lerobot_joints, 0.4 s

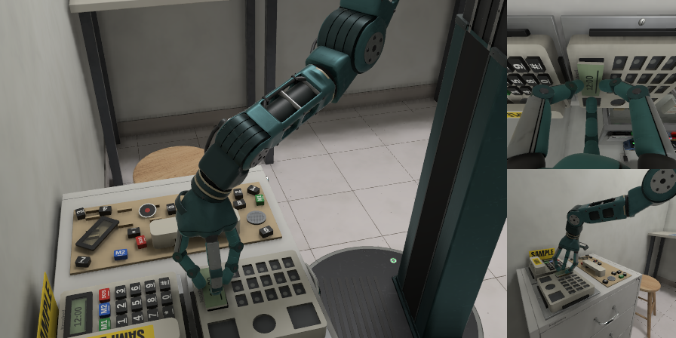R joints -43 25 55 -25 -54 -102, 448 345 66, -6 33 -94, -94 30 16, 26, tips 0 -23 152, 19 11 152, -16 9 151. Torso joints 756. Base. Camera 411 914 696, -4 -81 -58, -100 5 0
{"j1.pos": -42.6, "j2.pos": 25.0, "j3.pos": 54.7, "j4.pos": -24.5, "j5.pos": -53.6, "j6.pos": -101.8, "grip.pos": 17, "thumb_x.pos": 0.0, "thumb_y.pos": -22.5, "thumb_z.pos": 152.3, "index_x.pos": 19.4, "index_y.pos": 11.2, "index_z.pos": 152.0, "middle_x.pos": -16.0, "middle_y.pos": 9.3, "middle_z.pos": 150.8, "t1.pos": 756.0, "forward.pos": 0.0, "left.pos": 0.0, "turn_left.pos": 0.0}

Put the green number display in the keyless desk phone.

{"j1.pos": -41.6, "j2.pos": 23.3, "j3.pos": 56.4, "j4.pos": -22.9, "j5.pos": -51.1, "j6.pos": -102.8, "grip.pos": 8, "thumb_x.pos": 0.0, "thumb_y.pos": -19.8, "thumb_z.pos": 151.3, "index_x.pos": 15.7, "index_y.pos": 8.9, "index_z.pos": 150.5, "middle_x.pos": -15.8, "middle_y.pos": 9.4, "middle_z.pos": 150.2, "t1.pos": 756.0, "forward.pos": 0.0, "left.pos": 0.0, "turn_left.pos": 0.0}
